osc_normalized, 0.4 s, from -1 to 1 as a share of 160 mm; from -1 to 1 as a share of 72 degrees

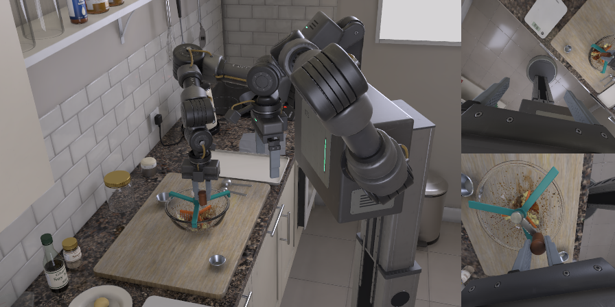R 421 -203 169, 1 0 -100, -94 34 -1, 26. L 303 138 464, 0 0 -100, 0 -100 0, 110. Base. Camera 578 1158 1063, -16 -86 -48, -98 21 -5

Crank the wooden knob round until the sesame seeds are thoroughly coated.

[-0.253, -0.385, 0.000, 0.000, 0.000, 0.000, 0.99, 0.000, 0.000, 0.000, 0.000, 0.000, 0.000, -1.00, 0.000, 0.000, 0.000]
